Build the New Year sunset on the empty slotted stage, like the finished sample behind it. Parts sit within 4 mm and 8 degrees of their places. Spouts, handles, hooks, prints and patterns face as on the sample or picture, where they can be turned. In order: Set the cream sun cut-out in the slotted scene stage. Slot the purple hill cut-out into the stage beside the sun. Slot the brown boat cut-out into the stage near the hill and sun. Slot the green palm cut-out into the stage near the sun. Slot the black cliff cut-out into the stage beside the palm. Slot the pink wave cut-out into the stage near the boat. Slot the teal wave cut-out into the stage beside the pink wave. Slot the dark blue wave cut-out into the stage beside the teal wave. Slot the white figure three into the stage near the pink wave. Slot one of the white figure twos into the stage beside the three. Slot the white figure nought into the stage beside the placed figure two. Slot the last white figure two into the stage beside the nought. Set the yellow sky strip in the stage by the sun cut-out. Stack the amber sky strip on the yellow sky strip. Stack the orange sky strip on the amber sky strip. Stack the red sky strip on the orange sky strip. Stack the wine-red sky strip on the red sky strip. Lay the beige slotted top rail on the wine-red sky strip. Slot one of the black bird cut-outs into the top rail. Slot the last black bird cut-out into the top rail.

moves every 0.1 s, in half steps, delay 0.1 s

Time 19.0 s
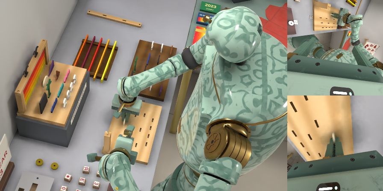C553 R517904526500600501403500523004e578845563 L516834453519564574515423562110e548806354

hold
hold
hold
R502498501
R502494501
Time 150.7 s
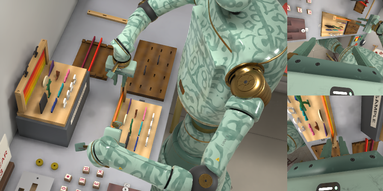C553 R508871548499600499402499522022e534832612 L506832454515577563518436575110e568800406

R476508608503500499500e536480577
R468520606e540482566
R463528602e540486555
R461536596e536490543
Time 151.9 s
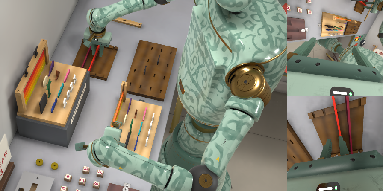C553 R482897607500600500402500522022e548828635 L506832454515577562518436575110e568800406

R490542511
R496534501
R498526499502500501500
R501516498
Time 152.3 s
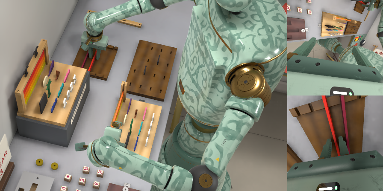C553 R480906610500600500402500522022e546830630 L506832454515577562518436575110e568800406

hold
hold
hold
R500498500500500500478
hold
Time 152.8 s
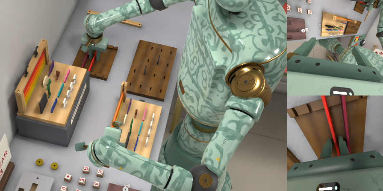C553 R480907610500600501402500522022e546831629 L506832454515577562518436575110e568800406

hold
R502500501
hold
hold
R500486500
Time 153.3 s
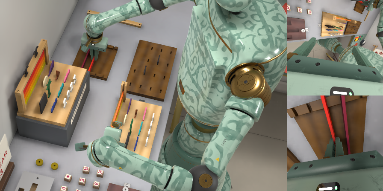C553 R480907610500600501402500522005e546831629 L506832454515577562518436575110e568800406

R503472499
R512460496
R523450489
R544438473
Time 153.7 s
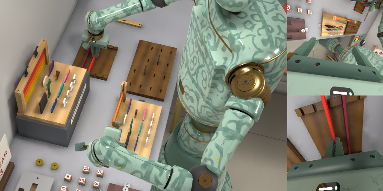C553 R482901609500600501402499522005e547830632 L506832454515577562518436575110e568800406

R561428456
R566428441
R566434430
R559440419
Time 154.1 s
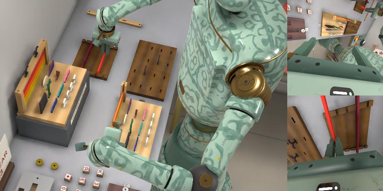C553 R494886599499600501402499522005e552825640 L506832454515577562518436575110e568800406

R553446413e485508484
R545452404
R537456397
R528462393
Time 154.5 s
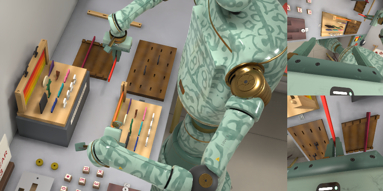C553 R505875579500600501402499522005e549826638 L506832454515577562518436575110e568800406

R520468390e443520428
R513474388e443520416
R508480384e442512407
R501486386e448508403
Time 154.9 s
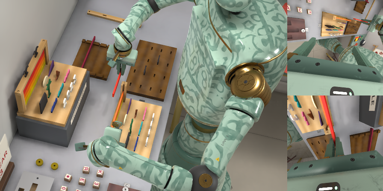C553 R509869555500600501402500522005e537829622 L506832454515577562518436575110e568800406

R496492386e458508398
R489502388e473510397
R485512399e488510402
R489522426e506514425
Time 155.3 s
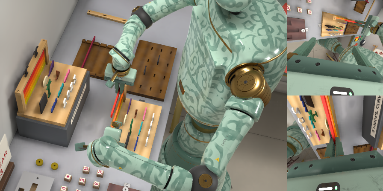C553 R508868531500600501402500522005e528831600 L506832454515577562518436575110e568800406

R491526454
R494524481
R499520497
R501514503
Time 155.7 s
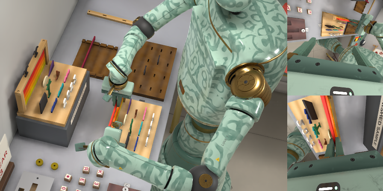C553 R506873522500600501402500522005e529833588 L506832454515577562518436575110e568800406

hold
R500502500
hold
hold
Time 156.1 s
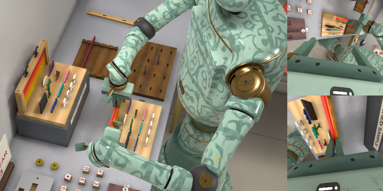C553 R506875522500600501402500522005e530834588 L506832454515577562518436575110e568800406

hold
R502504501
R500506500
R500506500
R500506500
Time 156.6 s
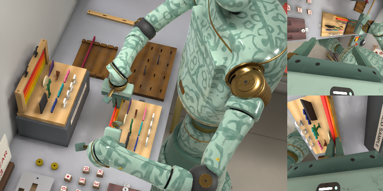C553 R506876522500600501402500522005e531835588 L506832454515577562518436575110e568800406

R500506500
R502508501
R502510501
R500512500
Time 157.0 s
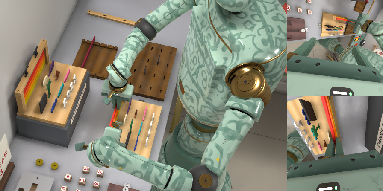C553 R506878522500600500402500522005e531835588 L506832454515577562518436575110e568800406

R500508500
R500504500
hold
R502500501
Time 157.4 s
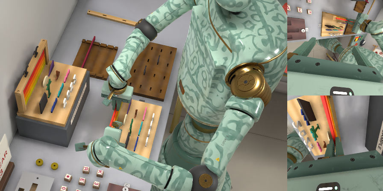C553 R506879522500600501402500522005e532836588 L506832454515577562518436575110e568800406

hold
hold
R499510502
R499522502
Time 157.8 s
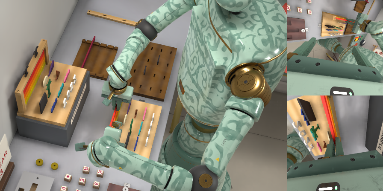C553 R506880522500600500402500522005e532836588 L506832454515577562518436575110e568800406

R502532501
R502534501
R502526501
R502518501
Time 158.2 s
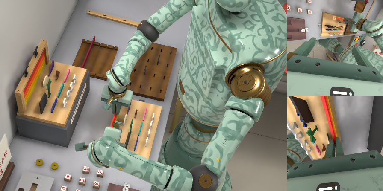C553 R506886522500600501402500522005e534837587 L506832454515577562518436575110e568800406

hold
hold
hold
R500502500500500500517
hold
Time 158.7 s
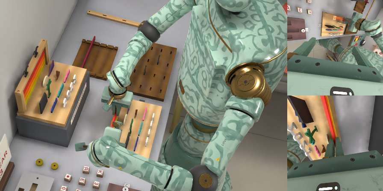C553 R506888522500600500402500522005e535838588 L506832454515577562518436575110e568800406

hold
hold
hold
R499494502
R499490502
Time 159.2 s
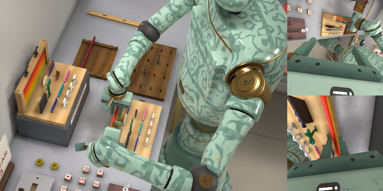C553 R506888522500600500402500522022e535838588 L506832454515577562518436575110e568800406

R500484500
R502478501
R504470508e498498506
R503462520e496498516
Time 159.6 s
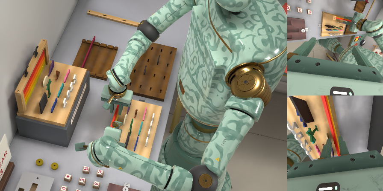C553 R506885522500600500402500522022e534837588 L506832454515577562518436575110e568800406

R503456550
R502454577
R499458597
R494466606
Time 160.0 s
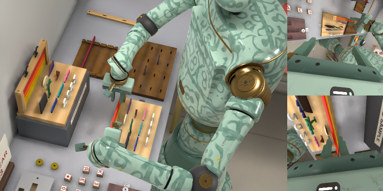C553 R507876532499600500402499522022e533836598 L506832454515577563518436575110e568800406

R487476608e514476592
R481484610e524478587
R474492612e530476583
R469500610e530476575
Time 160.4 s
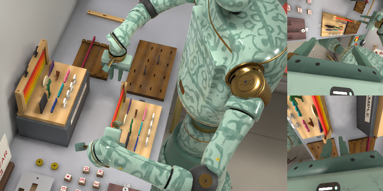C553 R504870555500600500402500522022e535830618 L506832454515577563518436575110e568800406

R464506606e533478563
R460512605e530482551
R455520601e527486537
R451530595e521492525
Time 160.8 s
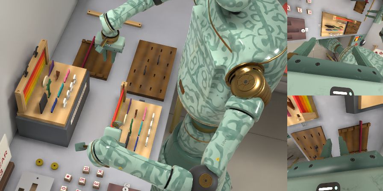C553 R496871578500600500402500522022e542826633 L506832454515577562518436575110e568800406

R447538589e513498511
R444546584e505506498
R442558577
R446568568
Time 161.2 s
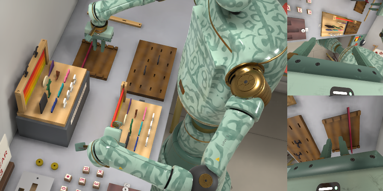C553 R484879598500600500402501522022e545825636 L506832454515577562518436575110e568800406

R452580551
R461586537
R476578519
R489562507
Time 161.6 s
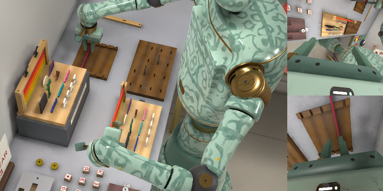C553 R473896611501600500402501522022e542829629 L506832454515577562518436575110e568800406

R496546499
R501532496
R501516498
hold
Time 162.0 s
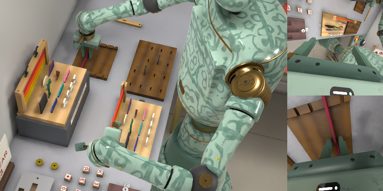C553 R472907612500600500402500522022e540831624 L506832454515577562518436575110e568800406

hold
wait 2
R500500500
R500502500501500498478
hold
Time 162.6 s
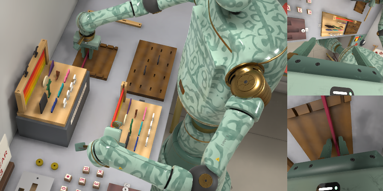C553 R472907612500600500402500522022e540831623 L506832454515577562518436575110e568800406

hold
hold
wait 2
R500486500
R503472499
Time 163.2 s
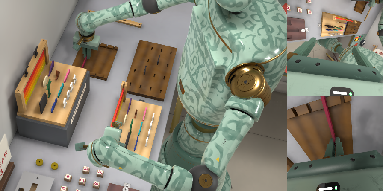C553 R471908612501600500402500522005e539831623 L506832454515577562518436575110e568800406

R513462498
R525456494
R548446485
R569438474
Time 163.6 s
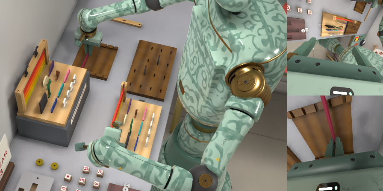C553 R474900611500600501402500522005e543830628 L506832454515577562518436575110e568800406

R580436461
R582438449
R577442439
R573446428
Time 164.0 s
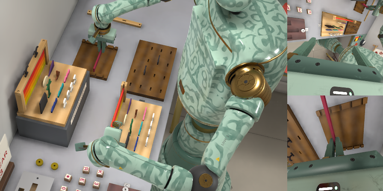C553 R490886603499600501402499522005e552826639 L506832454515577562518436575110e568800406

R563450419e497502497
R553456411
R544462401500500500500
R537464397
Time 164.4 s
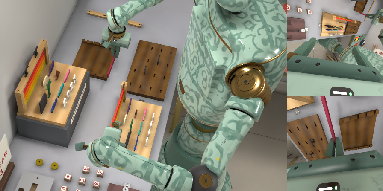C553 R504876586500600501402500522005e552826639 L506832454515577562518436575110e568800406

R526468392e447522436
R519474390e443522422
R509482386e439516414
R501486386e442512407
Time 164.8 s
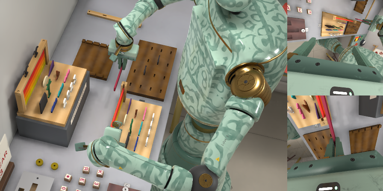C553 R511869563500600501402499522005e541830626 L506832454515577562518436575110e568800406

R495490385e451510399
R489496388e463508397
R484506392e477510398
R480514401e492512404
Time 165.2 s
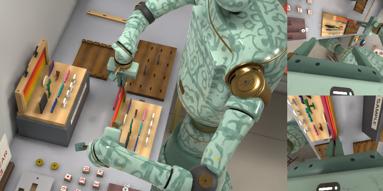C553 R510868538500600501402500522005e530832604 L506832454515577562518436575110e568800406

R483520430
R489524460
R497524484
R499520497
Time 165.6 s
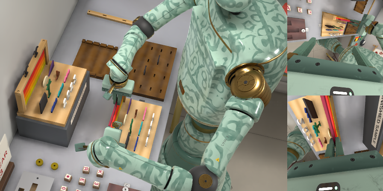C553 R507872522500600501402500522005e529834588 L506832454515577562518436575110e568800406

R499512502
R499506502
hold
hold
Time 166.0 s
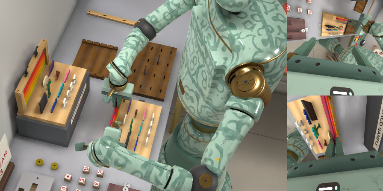C553 R506875521500600501402500522005e531835587 L506832454515577562518436575110e568800406

R502500501
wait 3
R499504502
R499508502
R499506502
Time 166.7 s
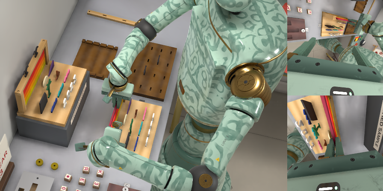C553 R506875522500600501402500522005e531835587 L506832454515577562518436575110e568800406

R502504501
R502506501
R500510500
R500514500
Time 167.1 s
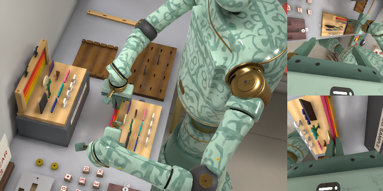C553 R506877522500600501402500522005e532836587 L506832454515577562518436575110e568800406

R502518501
R502520501497500501500
R500516500
R500512500
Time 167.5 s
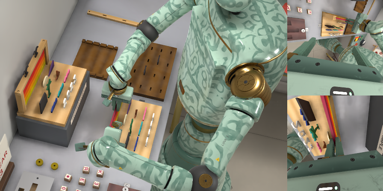C553 R506881522500600500402500522005e534837587 L506832454515577562518436575110e568800406

R500508500
R502504501
R502502501500500500500
hold
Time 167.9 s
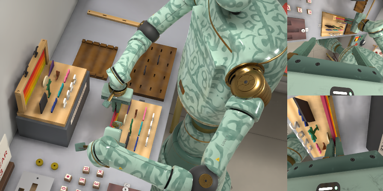C553 R506883522499600500402499522005e534838587 L506832454515577562518436575110e568800406

hold
R500502500500500500517
hold
hold
R502498501
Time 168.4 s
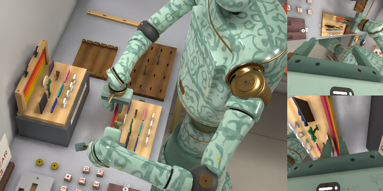C553 R506883522499600501402499522022e534838587 L506832454515577562518436575110e568800406

R502496501
R502494501
R500488500
R500482500
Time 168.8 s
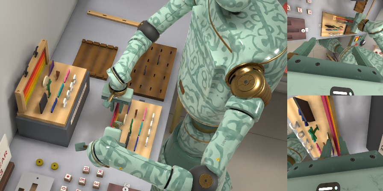C553 R506883522499600500403499522022e534838587 L506832454515577562518436575110e568800406

R499476504500502500500e497498501
R498472512500504500500
R494476534500510500503
R485480565500518500500
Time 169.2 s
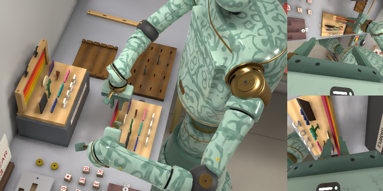C553 R506878523499600500403499524022e533837588 L506832454515577562518436575110e568800406

R483486588500526500500
R482492602500530500500e512492585
R483498606501532498500e521492584
R482502608501532498500e525488583
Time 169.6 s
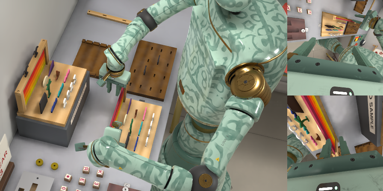C553 R502874540499600500409499541025e534835604 L506832454515577562518436575110e568800406

R483504606500532500504e530486581
R485506607500532500500e534482578
R488508609500532500500e535480574
R488510609503532499500e536478570
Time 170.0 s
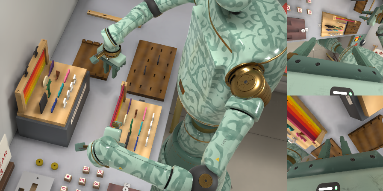C553 R498875564499600500421500562029e540832622 L506832454515577562518436575110e568800406

R488510609503532499503e538474565
R491510607500532500500e540472559
R493512608500532500500e541472557
R493514608502532501500e537470550
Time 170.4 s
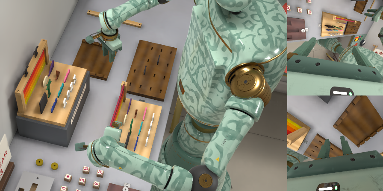C553 R496877587500600500439500579032e549826637 L506832454515577562518436575110e568800406

R494516606502532501504e537470545
R497516607500532500500e535470538
R500518606500532500500
R500518606500532500500
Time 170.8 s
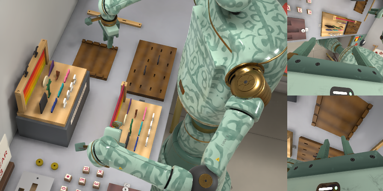C553 R494881611500600500460500592036e557820647 L506832454515577562518436575110e568800406

R502522607500532500503
R502522607502532501500
R506524606502532501500e519492511
R509526605502530501500e517500506
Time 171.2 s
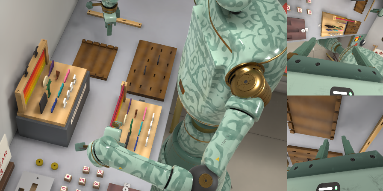C553 R494885635500600500483500599039e562814652 L506832454515577562518436575110e568800406

R511530604500530500503
R514532603500530500500
R517538600502530501500
R519544594503528499500
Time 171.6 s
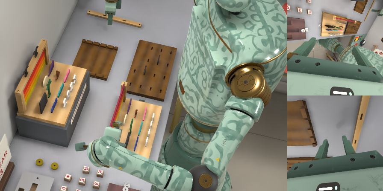C553 R496891658500600500506500600042e564814653 L506832454515577562518436575110e568800406

R519544577502524501500
R514540554502516501500
R510534531500510500503
R505524510
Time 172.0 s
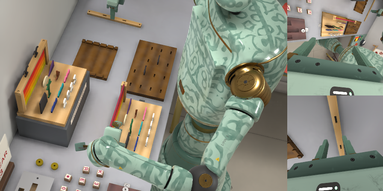C553 R499901675500600500524500597042e561818650 L506832454515577562518436575110e568800406

R502516501
R500508500
hold
hold
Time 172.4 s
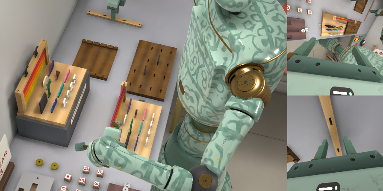C553 R500904677500600500526500597045e559820648 L506832454515577562518436575110e568800406

R501500498
hold
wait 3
R499510502
R499520504
